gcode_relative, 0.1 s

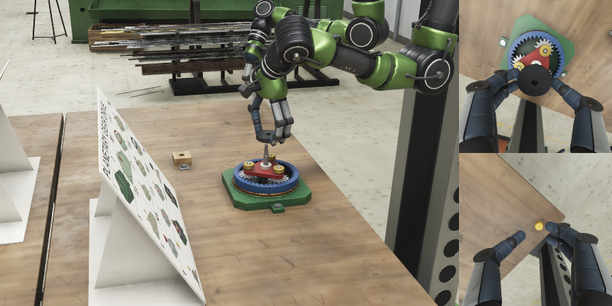R 306 -416 62, 0 0 -100, -81 -59 0, 32, tips 0 -25 145, 12 24 147, -12 24 146. L 513 160 143, 0 0 -100, 26 -97 0, 49, tips 0 33 145, 12 -33 147, -12 -33 147. Base. Camera 1010 1247 622, -32 -86 -41, -94 35 0

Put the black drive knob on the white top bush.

T1 G91 G1 X-3.7 Y1.3 Z-10.1 A0.0 B0.0 C0.0 S31.7
T2 G91 G1 X0.6 Y-1.4 Z-3.0 A0.0 B0.0 C0.0 S33.8
